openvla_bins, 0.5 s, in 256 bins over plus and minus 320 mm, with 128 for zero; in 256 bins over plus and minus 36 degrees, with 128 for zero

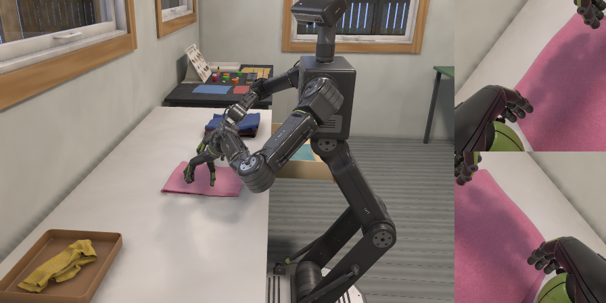R -64 29 1728, -1 90 43, -100 3 -9, 70, tips 15 4 124, 21 89 126, 4 89 125, -13 90 122, -28 92 108. L -96 111 1537, -2 95 32, 91 15 -39, 70, tips 15 -4 125, 21 -89 126, 4 -89 125, -12 -90 122, -27 -89 109. Base. Camera 1534, 0 -93 -38

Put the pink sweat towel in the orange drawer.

128 129 128 128 128 128 185 128 128 128 128 128 128 128 128 128 128 128 128 128 128 128 128 129 129 128 128 127 186 128 128 128 128 128 128 128 128 128 128 128 128 128 128 128 128 128 128
